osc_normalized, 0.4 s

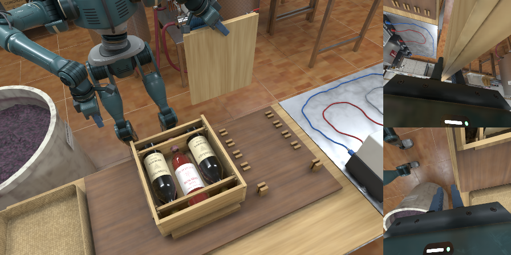R 554 -167 219, 1 0 -100, 100 -1 1, 20. L 509 345 389, 1 61 -79, -100 1 -1, 20. Base. Camera 1255 -41 876, -61 18 -77, 39 92 -9

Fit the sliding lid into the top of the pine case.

[0.000, 0.000, 0.000, 0.000, 0.000, 0.000, 0.64, 0.000, 0.000, 0.000, 0.000, 0.000, 0.000, 1.00, -0.219, -0.036, 0.000]
